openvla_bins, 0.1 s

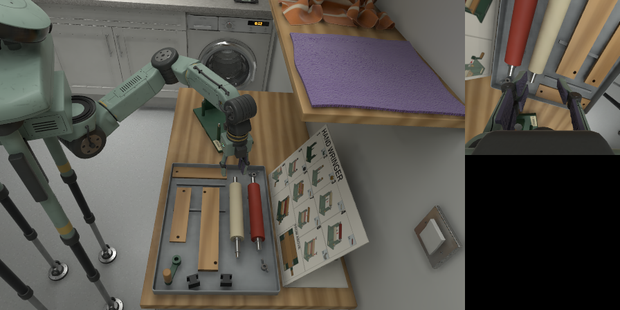R 2 46 1022, -8 69 72, -93 21 -30, 53. Base. Camera 890, 7 -70 -71

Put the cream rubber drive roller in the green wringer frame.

131 147 121 127 140 139 112 128 128 128
